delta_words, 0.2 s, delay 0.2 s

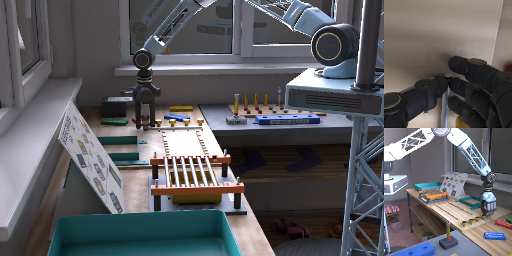R -192 590 2106, 0 100 0, -10 0 99, 1, tips 0 -13 175, 30 9 177, 0 11 178, -30 11 178. Base. Camera 627, 0 28 96, 100 0 0

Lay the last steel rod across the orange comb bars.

R left 21 down 1 near 2 tipaway 0 close 1t500504499i500500500m500497499r500497499 B500500500
